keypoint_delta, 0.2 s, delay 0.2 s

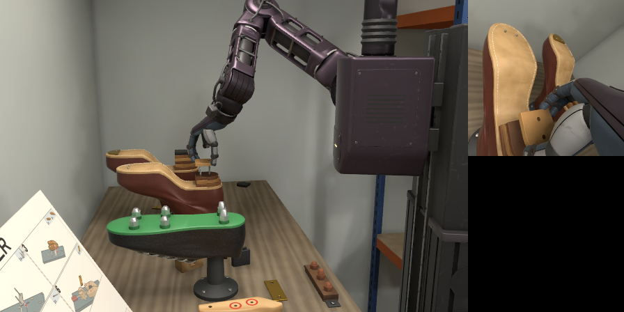R -75 243 1046, 0 100 0, -76 0 65, 47, tips 13 8 105, 21 67 105, 4 69 105, -8 36 47, -18 35 43. Base. Camera 456, 0 22 98, 100 1 0

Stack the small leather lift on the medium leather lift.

R500504500489499510513499491t501523496i497488498m501488497r500500500l500500500 B500500500
